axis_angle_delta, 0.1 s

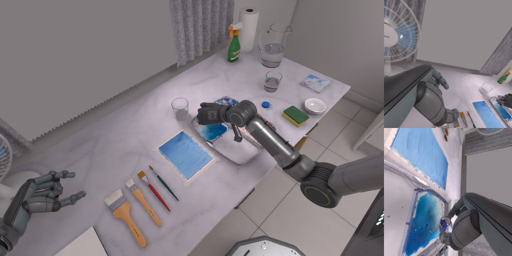R 687 -245 39, 53 -46 -71, 65 76 -1, 18, tips 18 30 148, 18 79 149, 8 53 75, -12 50 67, -26 49 61. L 660 303 206, 0 -82 -57, -100 1 0, 38, tips 18 -17 148, 18 -94 149, 7 -52 88, -11 -48 78, -26 -47 70. Camera 246 181 728, 50 -38 -78, -66 -75 -6

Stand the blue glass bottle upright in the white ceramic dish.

right position: 0.3 -0.2 0.5; rotation: 0.64 0.77 0.00 10.0; gripper: 0.3; thumb: 0.2 2.3 -0.7; index: 0.3 -2.2 -0.7; middle: 0.0 0.0 0.0; ring: 0.0 0.0 -0.1; little: 0.1 0.0 0.0
left position: 0.0 0.0 0.0; gripper: 3.8; thumb: 0.0 0.0 0.0; middle: 0.0 0.0 0.0; ring: 0.0 0.0 0.0; little: 0.0 0.0 0.0
